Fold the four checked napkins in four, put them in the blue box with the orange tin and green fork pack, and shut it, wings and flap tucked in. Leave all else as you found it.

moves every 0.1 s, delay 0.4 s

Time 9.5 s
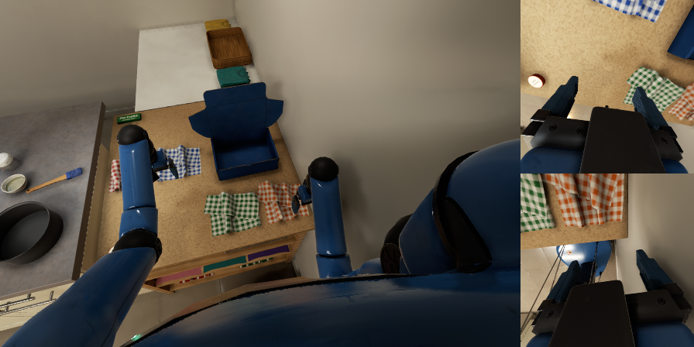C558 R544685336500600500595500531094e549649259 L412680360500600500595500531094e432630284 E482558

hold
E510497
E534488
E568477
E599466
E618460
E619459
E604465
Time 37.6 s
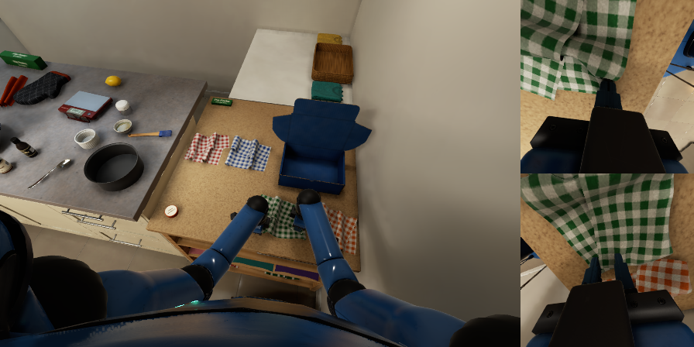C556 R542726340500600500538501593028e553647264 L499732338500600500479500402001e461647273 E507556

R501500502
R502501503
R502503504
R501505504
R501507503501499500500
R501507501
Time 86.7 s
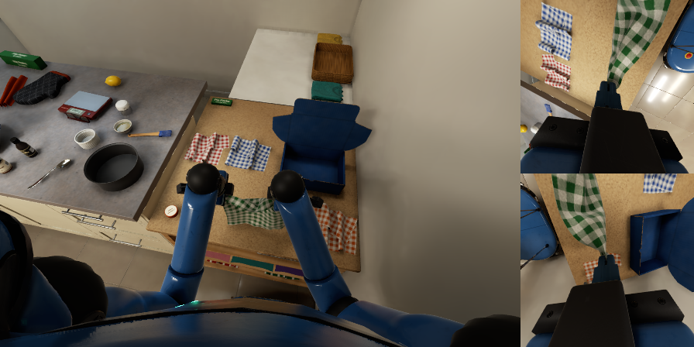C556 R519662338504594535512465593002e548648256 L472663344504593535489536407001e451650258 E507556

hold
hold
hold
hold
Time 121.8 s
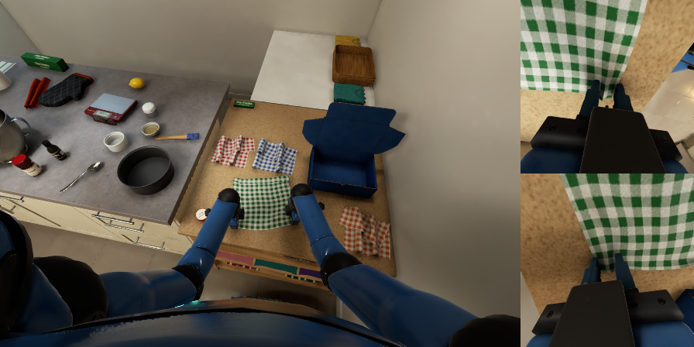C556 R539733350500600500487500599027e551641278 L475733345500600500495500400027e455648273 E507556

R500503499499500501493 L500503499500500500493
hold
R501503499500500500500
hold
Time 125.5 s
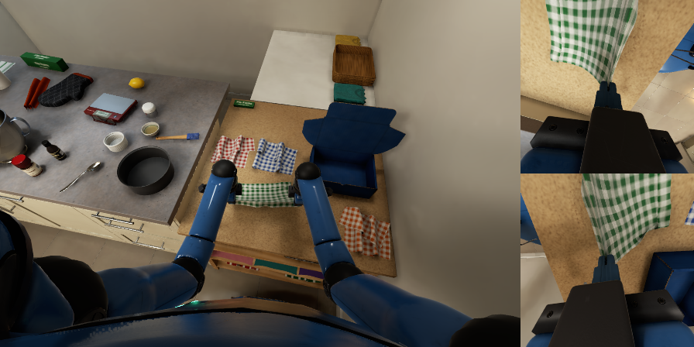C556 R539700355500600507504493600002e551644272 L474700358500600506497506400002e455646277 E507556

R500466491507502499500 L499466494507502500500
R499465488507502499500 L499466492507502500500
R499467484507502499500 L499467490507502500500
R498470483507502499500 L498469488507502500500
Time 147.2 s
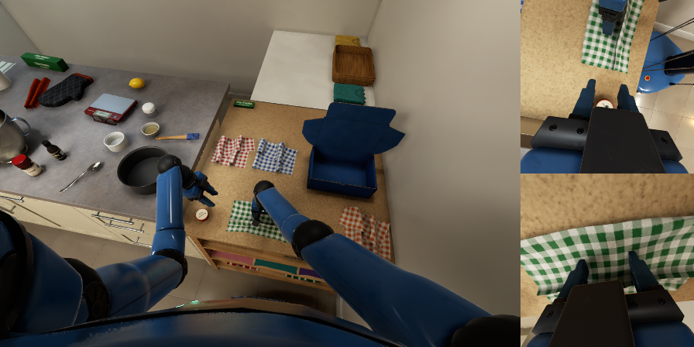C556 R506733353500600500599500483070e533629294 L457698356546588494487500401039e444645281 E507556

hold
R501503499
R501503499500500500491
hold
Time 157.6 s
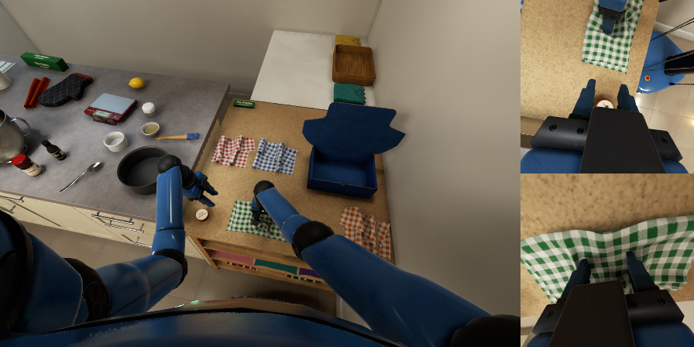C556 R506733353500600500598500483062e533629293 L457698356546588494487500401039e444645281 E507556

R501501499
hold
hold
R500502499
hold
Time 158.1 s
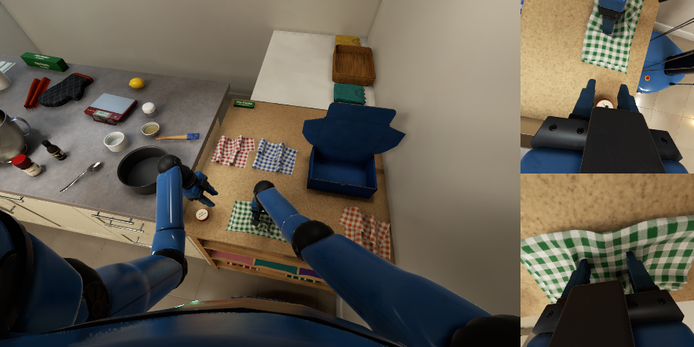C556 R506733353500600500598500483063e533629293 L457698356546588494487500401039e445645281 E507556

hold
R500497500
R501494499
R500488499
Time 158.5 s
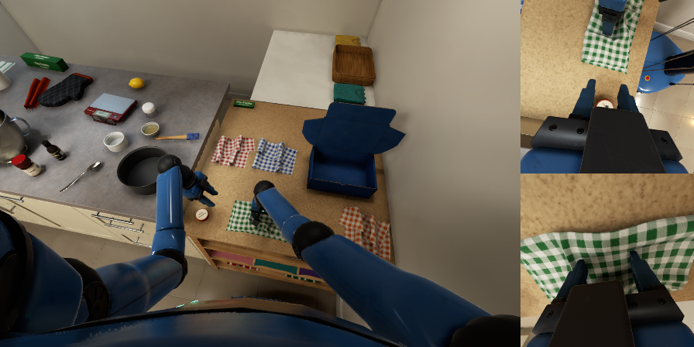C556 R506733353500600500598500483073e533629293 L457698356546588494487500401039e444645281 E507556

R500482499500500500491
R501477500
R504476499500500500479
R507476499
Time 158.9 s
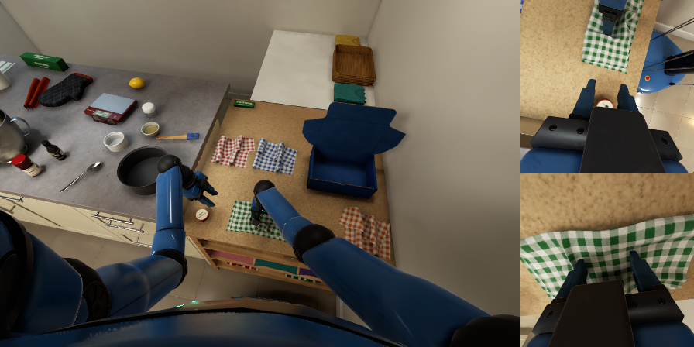C556 R506731353500600500598500483073e535632289 L457698356546588494487500401039e444645281 E507556

R511476498500500500491
R513479498
R512483499500500500497
R510488499
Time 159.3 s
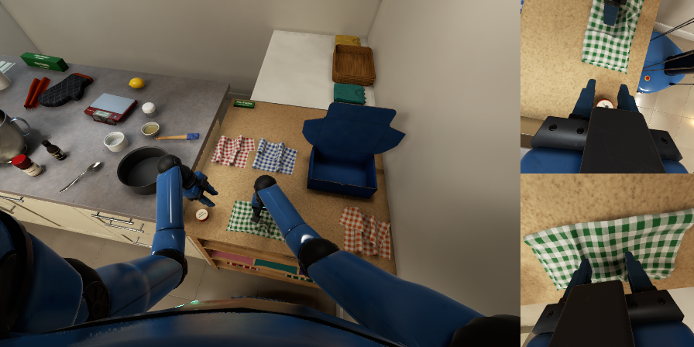C556 R507721353500600500599500483052e538637283 L457698356547588494487500401039e444645281 E507556

R507492499
R503496499
hold
R500500500
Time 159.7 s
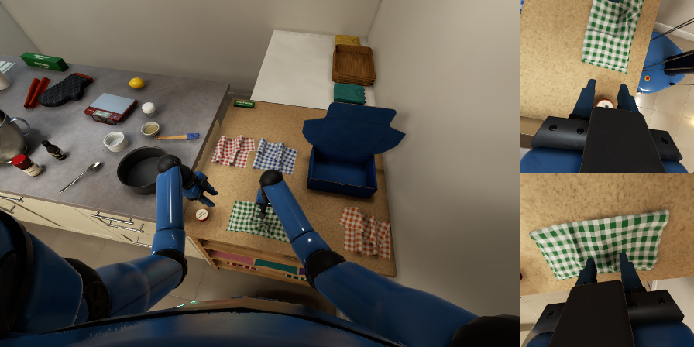C556 R512712352499600501598501483040e542640278 L457698356546588494487500401039e444645281 E507556

hold
hold
hold
B501496500
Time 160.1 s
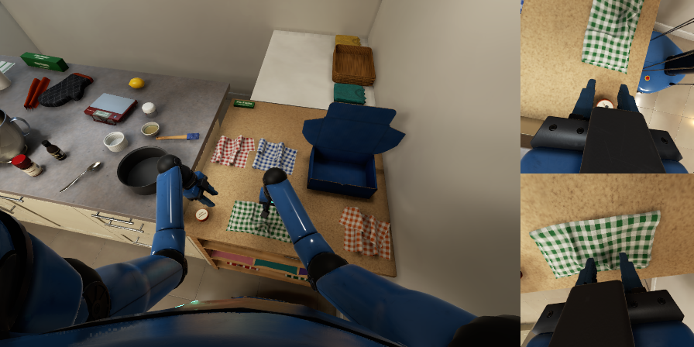C556 R513711352500600500598501483040e542640278 L457698356546588494487500401039e444645281 E507556

B505486500
B510472500
B514460500
B517451500
B519448500
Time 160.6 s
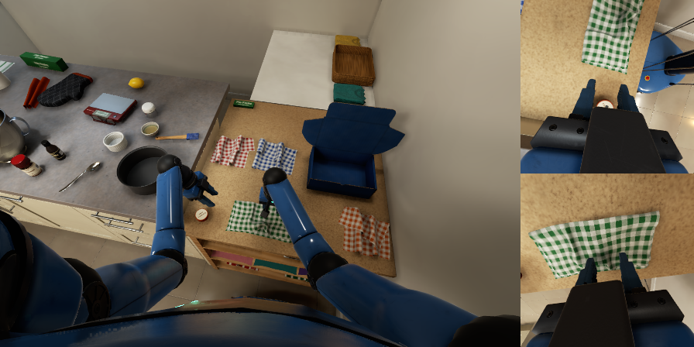C556 R514711352500600501598500483040e544640278 L458698356547588494487500401039e447645282 E507556

B519449500
B516455500
B512465501
B508478501
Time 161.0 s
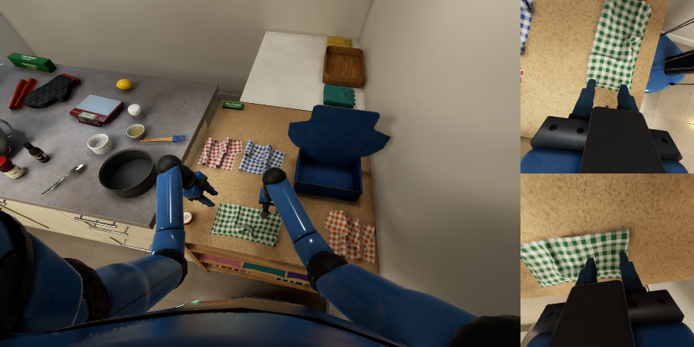C556 R513711352499600500598501483040e541640278 L456698356546588494487500401039e444645281 E507556

hold
hold
hold
hold
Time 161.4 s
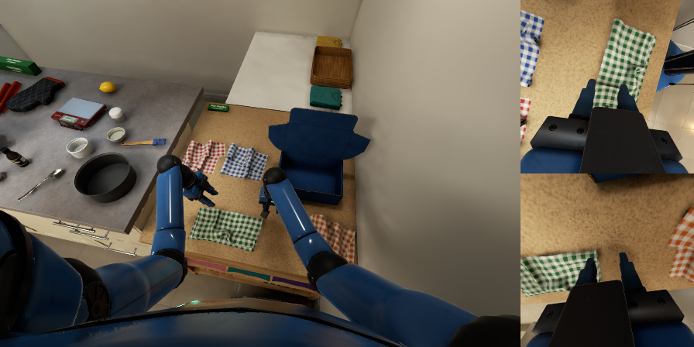C556 R512711352499600500598501483040e540640277 L456698356546589494487500401039e443645281 E507556

hold
hold
R502499500500498500500 L502499499500499501500
R499497500500495500500 L499499497499497501500
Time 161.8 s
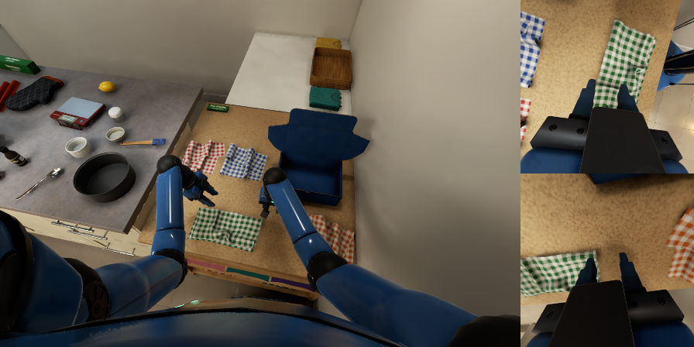C556 R514711352500600501598500483040e544640278 L457698356547588494487500401039e446645281 E507556

R497495501500491500500 L497498494499495502500
R496494501500488500500 L497497493498493502500
R496493501500485500500 L498497491497492503500
R497493502500483500500 L499497491497491504500
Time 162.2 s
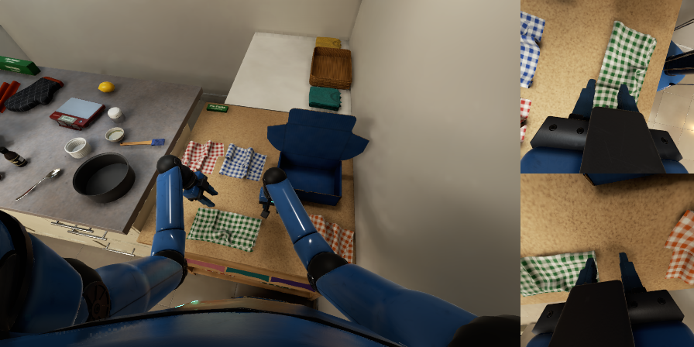C556 R513711352499600500599501486040e541640278 L456697355546589494489499401039e444645280 E507556

R497492502500483500500 L500496491498491504500
R496492502500483500500 L499496490498490504500
R495493502500483500500 L498497490497490503500
R495493501500483500500 L498497490497491503500
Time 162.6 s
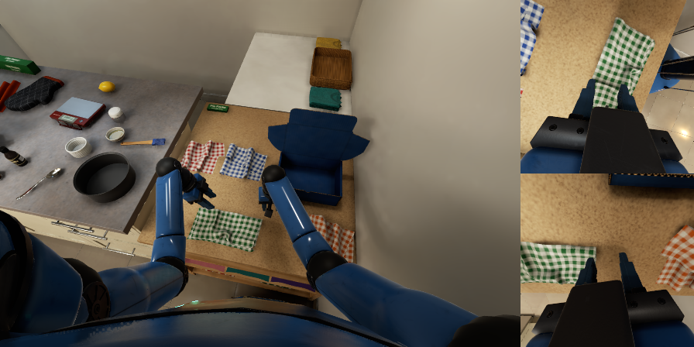C556 R512708353500600500600500509040e542640279 L456696352542591496502495400039e446647276 E507556

R495493501500483500500 L498497491497491504500
R495493501500483500500 L498497491497490504503
R495493502500483500500 L499497492497490504500
R495493502500483500500 L499498492497491504500
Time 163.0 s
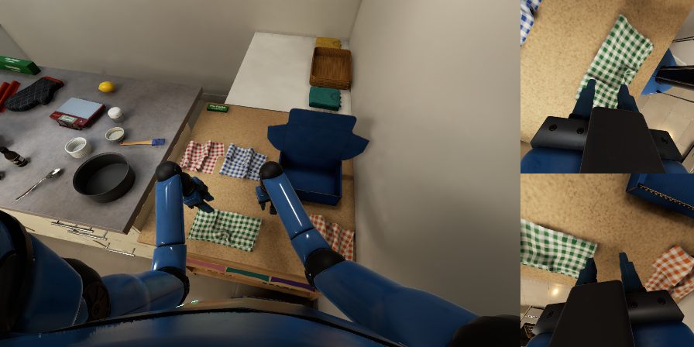C556 R510704354499600500594501535040e540639280 L455695348537593499517492402039e447648270 E507556

R494494501500483500500 L499498492497491503500
R493494500500482500503 L498498492497490503500
R493494501500482500500 L498497492498490504500
R493494501500483500500 L498498492497491504500
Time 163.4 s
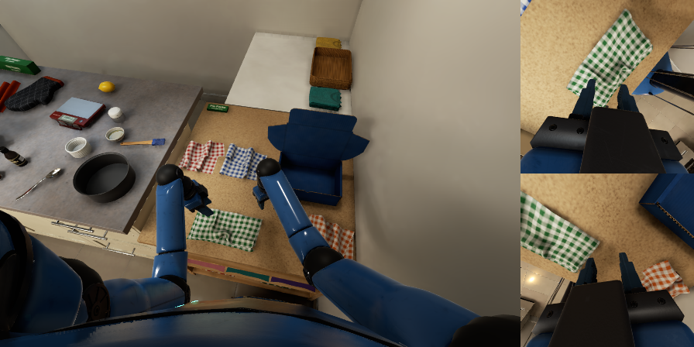C556 R508701354499600500581501558040e539638281 L454693344531595500532489406043e448649266 E507556

R494495501500483500500 L499498493497491504500
R494496501500483500500 L499498493497491504500
R493496501500483500500 L499499493497490503500
R493496501500483500500 L499499494497490503500
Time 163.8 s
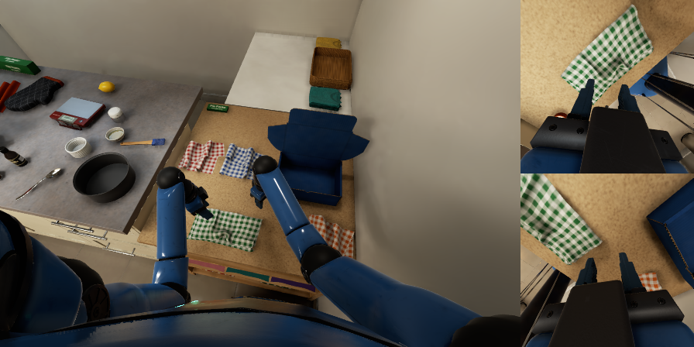C556 R505699355499600500563500578043e538637282 L453693340526597500547488412042e449649262 E507556

R493496500500483500500 L499499494498491504500
R492496500500483500500 L499499494498491504500
R492497501501483500500 L499499494497490504500
R493497501501483500500 L499499495497491503500
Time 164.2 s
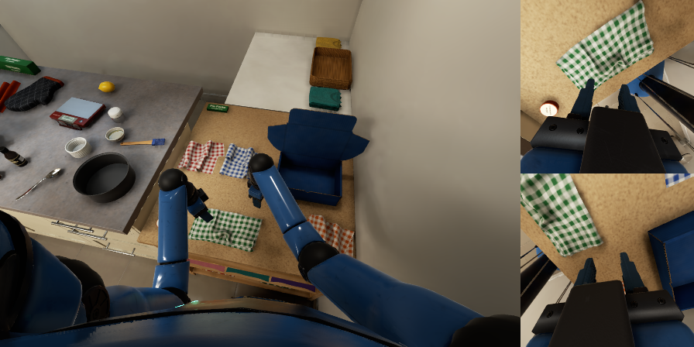C556 R501697355499600500540500592043e536636283 L453692338521598499560487421042e449650260 E507556

R492498501500483500500 L500500496499492502500
R491498501499483501500 L501500496500493502500
R491498500499482501500 L501500496500494501500
R491497500499482501500 L501500496501494501500
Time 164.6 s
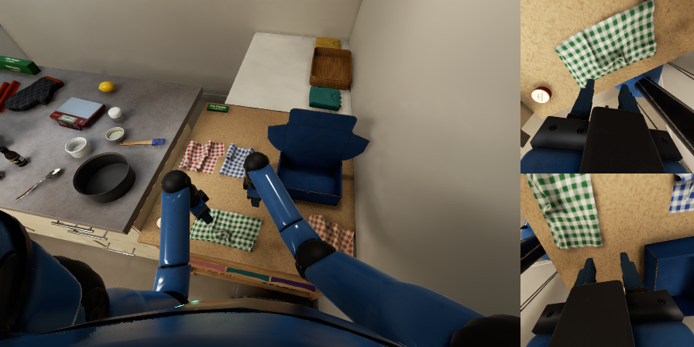C556 R498696356500600500514500599043e535635284 L452692335515599498571488431042e449650258 E507556

R491498500499483501500 L502500495501493501500
R491498500500483501500 L503500495501493501500
R490498500500483501500 L503500496501494501500
R489498499499483501500 L504500496500494502500
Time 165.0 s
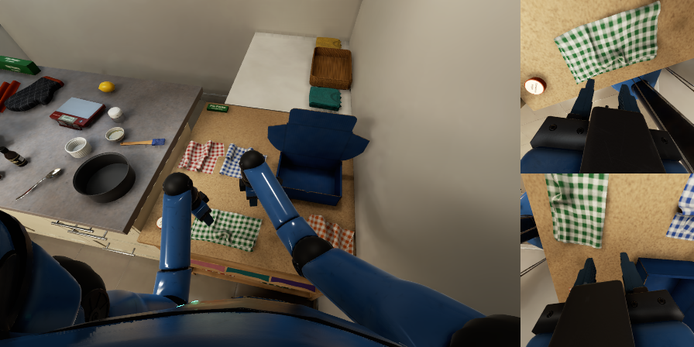C556 R494695356499600499486501599043e532633286 L453692333513599500578490439042e450650255 E507556

R489498499499483501500 L504500496500493502500
R489498500500483501500 L504500497501493501500
R488498500500483501500 L504500496501494501500
R488499499499483501500 L505500496501494501500
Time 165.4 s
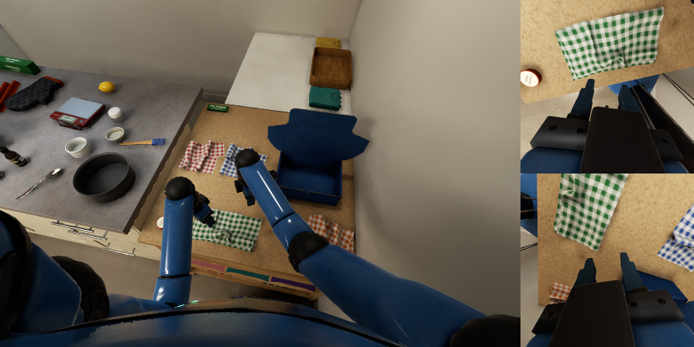C556 R490694356498600497461502592043e530631288 L454692332511599502584492447042e450650252 E507556

R488499499499483501500 L505500497501494501500
R487498499500483501500 L505500496500494501500
R487498499500483501500 L506500496500493501500
R487498499499483501500 L506500497501493501500
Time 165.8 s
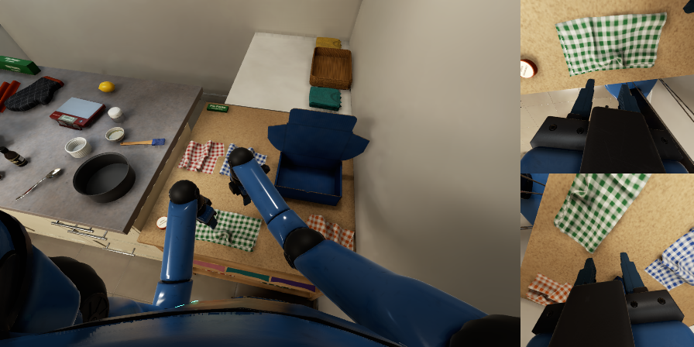C556 R484694356497600495438502578043e527629290 L456692330508600505590495456042e450650249 E507556

R487499499499483501500 L506500498501494501500
R487499499500482501500 L507501498501494501500
R487499499500483501500 L507501497501494501500
R486499499499484501500 L506500497500493501500
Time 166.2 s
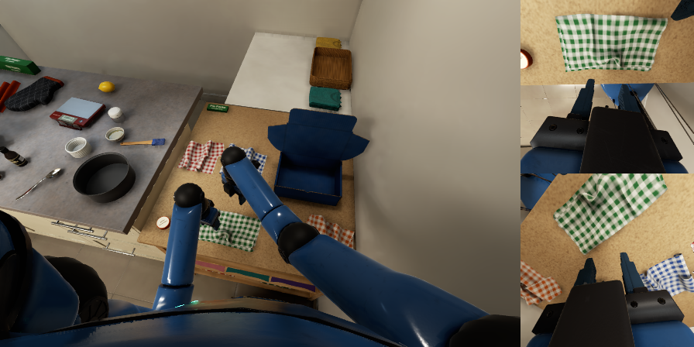C556 R479693355497600494419502559043e523626292 L459692328506600506594497465042e449650247 E507556

R487499498499485501500 L506500498500494501500
R489499499500487501500 L506501499501495501500
R493500499500490501500 L504501499
R495499500500493501500 L502500499500498500500
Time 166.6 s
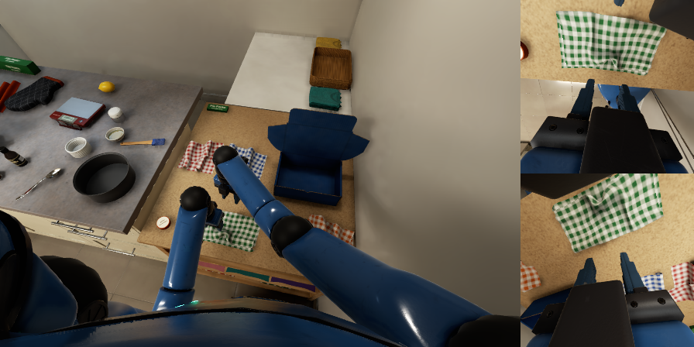C556 R473693355498600492407501536043e519621295 L461692327503600508597499475042e449649245 E507556

hold
L501500500
R500500499
hold
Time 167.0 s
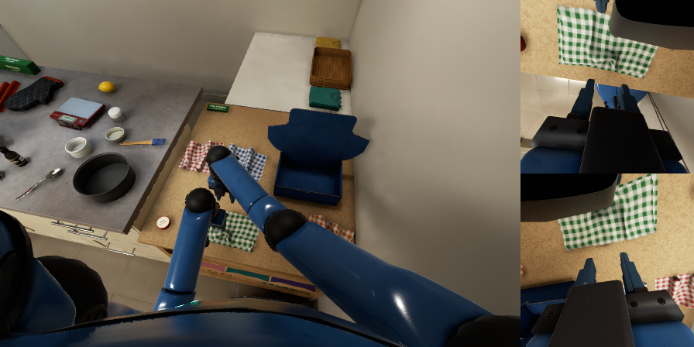C556 R469693354498600491402500520043e516618296 L463693327502600508598500480042e448649245 E507556

hold
hold
R499500500 L499499500
L499499499
R499499500
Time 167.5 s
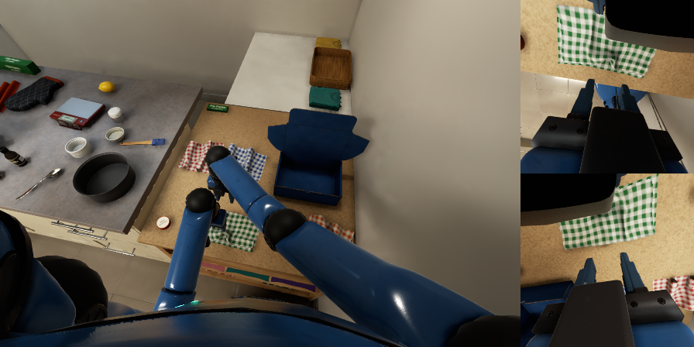C556 R469693354498600492402499520043e516618296 L463693327502600508598500480042e448649245 E507556

hold
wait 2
R500502500 L500501500
R500507500e500506500 L500507500e500507500
R500513500e500515500 L500514500e500515500
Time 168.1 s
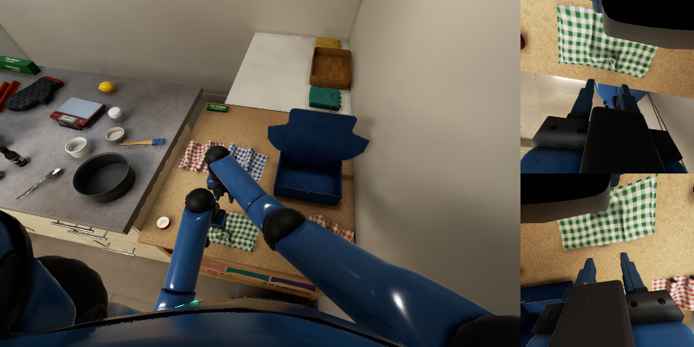C556 R468693354498600492402499520043e516618296 L463693327502600508598500480042e448649245 E507556

R500519500e500520500 L500520500e500520500
R500524500e499518501 L500524500e500520500
R500524500e499517502 L500524500e500520499
R500521500e499518501 L500521500e500520500
R500519500e500520500 L500518500e500520500
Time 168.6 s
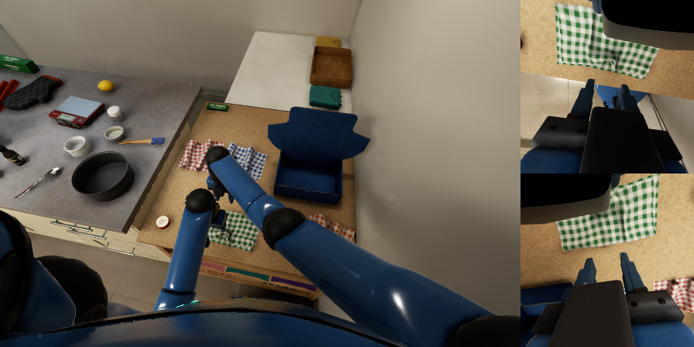C556 R468693354498600492402500520043e516619296 L463693327502600508598500480042e448651245 E507556

R500519500e500520500 L500518500e500520500
R500519500e500521500 L500518500e500520500
R500519500e500521500 L500519500e500520500
R500520499e500520500 L500521500e500520500
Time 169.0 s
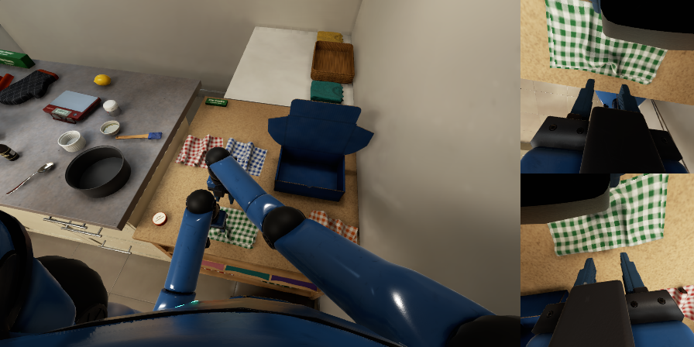C556 R468695354498600491402500520043e515618297 L463695327502600508598500480042e448650244 E507556

R500520500e500519500 L500520500e500519500
R500519500e500520500 L500518499e500520500
R500514500e501522499 L500514500e500520501
R501508499e501518498 L500508500e500515501
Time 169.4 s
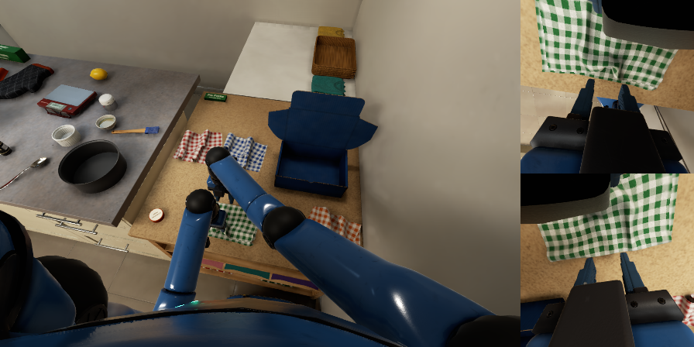C556 R468695354498600492402500520043e515618297 L463694327502600508598500480042e448650244 E507556

R500502500
hold
hold
hold
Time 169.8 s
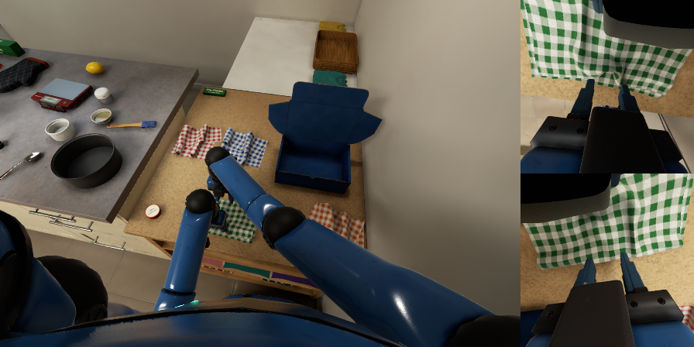C556 R468693354498600491402500520043e516618296 L463693327502600508598500480042e448650245 E507556

hold
R500501500 L500502499
R499503500 L499504499499501501500
R498505500501501499500 L499505499498501501500
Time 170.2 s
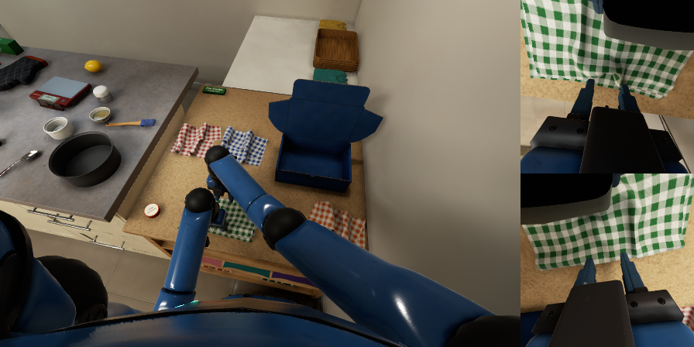C556 R468693354498600492402499520043e516617296 L463693327502600508598500480042e448649245 E507556

R498507500501502499500 L499507498498501500500
R499509499501502500500 L499510498499502500500
R500509500 L499511499499501501500
R500509500 L500509499
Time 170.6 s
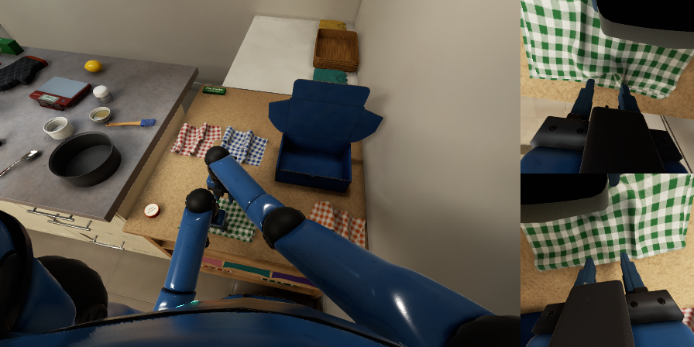C556 R468694355498600492402500520043e515616297 L463694327501600507598500479042e448649245 E507556

R500508500 L500508500500500500500
R500506500 L500507500
R500504500 L500504500
hold
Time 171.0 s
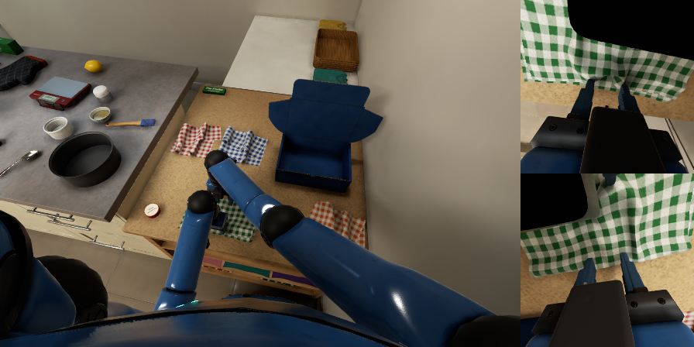C556 R468698354498600493402500522043e514615298 L462699326500600505598501478042e448649245 E507556

hold
hold
R500501500 L500501500
R500504500 L500504500
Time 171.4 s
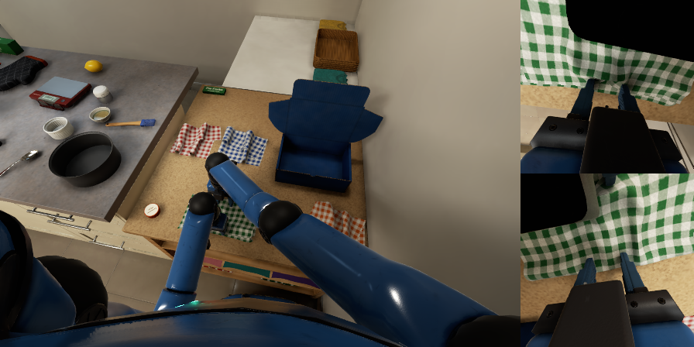C556 R468700354498600493402500522043e513613299 L462701326501600505598500478042e448649245 E507556

R500505499 L500505500
R500504499 L500505500
R500503500
L500503500
L500502500
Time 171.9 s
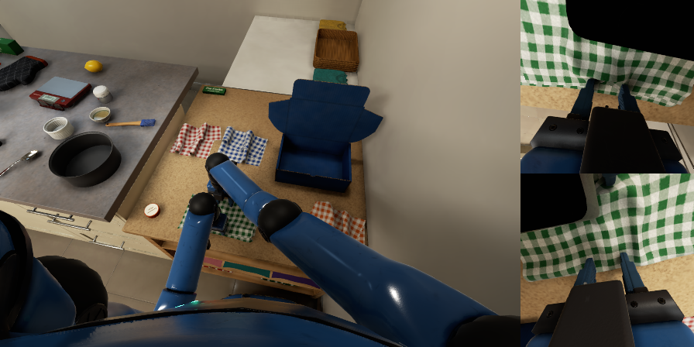C556 R468701355498600493402500522043e513612299 L462702326501600505598500478042e448649245 E507556

hold
R500502499
hold
R500501500500500500493 L500502500500500500494
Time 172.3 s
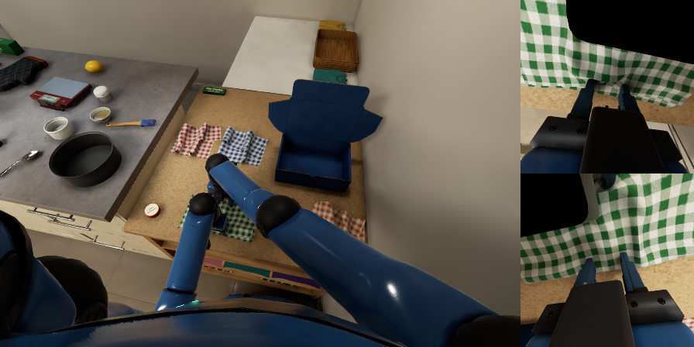C556 R467702355498600493402500522043e512610301 L462702327501600505598500478042e448649245 E507556

hold
hold
R500502499
hold
